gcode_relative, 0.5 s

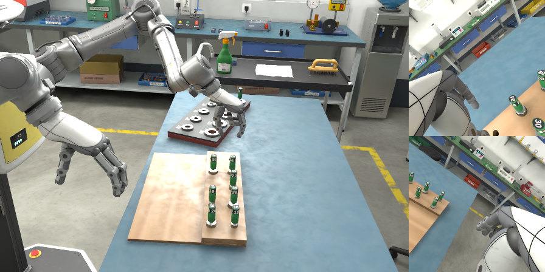R 495 -355 261, 0 0 -100, 100 0 0, 104, tips 9 -10 133, 25 112 135, 7 113 135, -11 113 131. L 728 167 131, 5 1 -100, -100 2 -5, 25, tips 14 -22 134, 16 -79 135, 7 -47 80, -11 -43 71. Base. Camera 795 -953 694, -12 88 -46, 99 15 3

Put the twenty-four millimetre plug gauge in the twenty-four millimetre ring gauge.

T1 G91 G1 X0.2 Y-0.5 Z-0.2
T2 G91 G1 X15.3 Y-62.4 Z-14.2 A-0.1 B0.0 C-4.9 S25.4
